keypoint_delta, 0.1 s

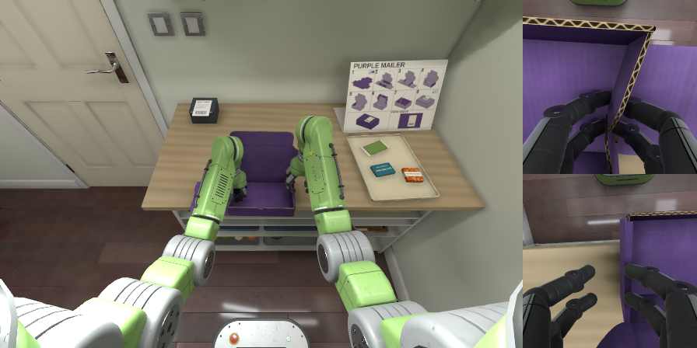R 136 667 454, 0 100 1, -100 0 3, 32, tips 18 -23 146, 18 24 146, -18 24 147, -18 -24 147. L -98 743 461, 0 100 1, -100 0 -1, 0, tips 17 9 145, 18 -5 145, -18 -7 146, -18 7 145. Base. Head 0 53. Camera 759, 0 80 60, 100 0 0

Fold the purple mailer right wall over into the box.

R467500504520500499482499500t500488500i500511500m500511500r500488500 L499511499495501497504501498t501488495i500517491m500519491r500481491 B500500500
